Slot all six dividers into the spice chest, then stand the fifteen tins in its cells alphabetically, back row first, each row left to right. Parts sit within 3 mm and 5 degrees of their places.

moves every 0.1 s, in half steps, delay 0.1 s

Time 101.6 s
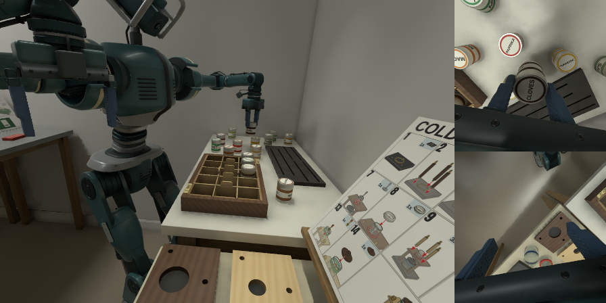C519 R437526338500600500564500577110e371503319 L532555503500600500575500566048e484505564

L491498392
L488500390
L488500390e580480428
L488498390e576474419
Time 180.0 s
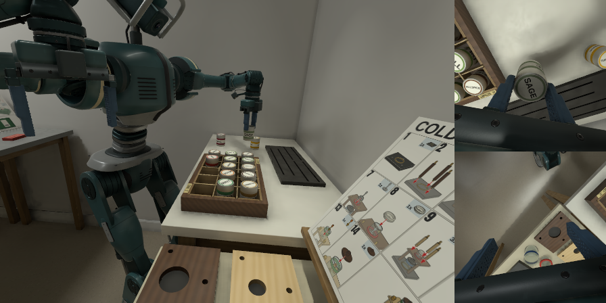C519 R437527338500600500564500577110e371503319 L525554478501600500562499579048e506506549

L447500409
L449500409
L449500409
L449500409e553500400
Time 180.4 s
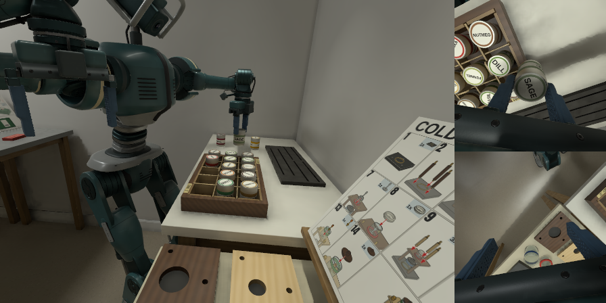C519 R437526338500600500564500577110e371503319 L515554460501600500562500579048e517507535

L449500411e544496396
L447500409e537500389
L447500409e525502382
L449500409e515502380
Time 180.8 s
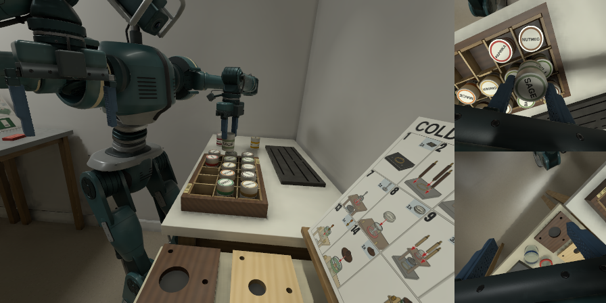C519 R437527338500600500564500577110e371503319 L501554438500600500562500579048e529508504

L449504411e506498388
L452510419e498502399
L466516441e495506430
L482520466e494516462
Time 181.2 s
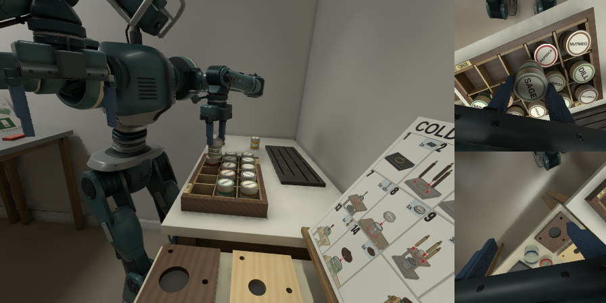C519 R437527338500600500564500577110e371503319 L492555421501600500562500579048e529508486

L494514487e495510483
hold
L500500500
hold
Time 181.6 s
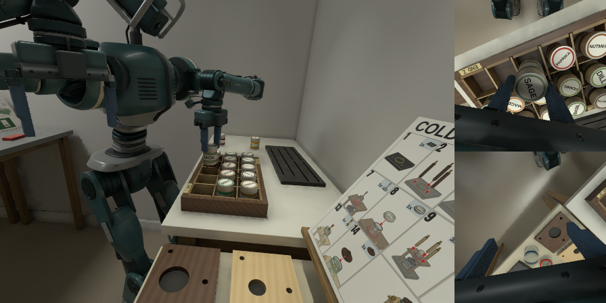C519 R437527338500600500564500577110e371503319 L489558416500600500562500579048e528509481

hold
L500510500
L500524500
L500542500
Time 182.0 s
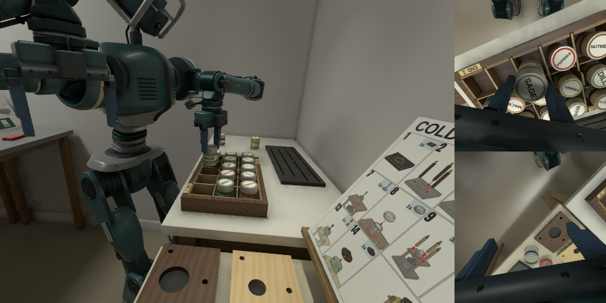C519 R437526338500600500564500577110e371503319 L489561416500600499562500579048e528511481

L500552500
L500552500
L500546502
L500534500
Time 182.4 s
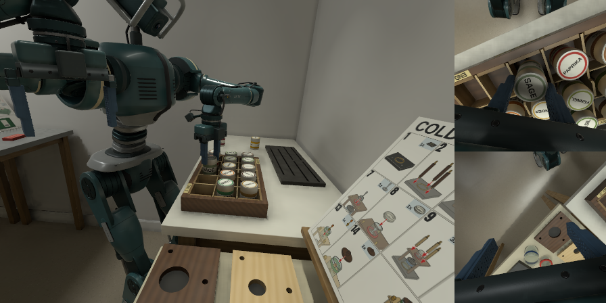C519 R437526338500600500564500577110e371503319 L489571416500600499562500579048e528516481

L500522500
L500510500
L500504500500500500512
hold
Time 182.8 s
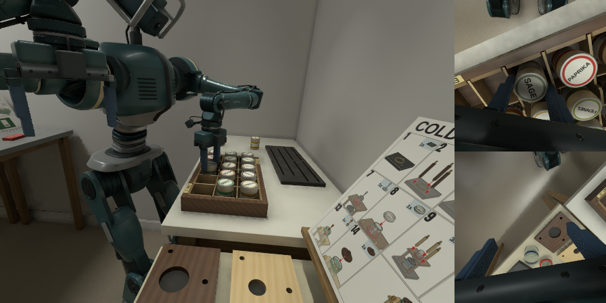C519 R437526338500600500564500577110e371503319 L489575416500600499562500579048e527519482

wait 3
L500500500
hold
hold
L500484500
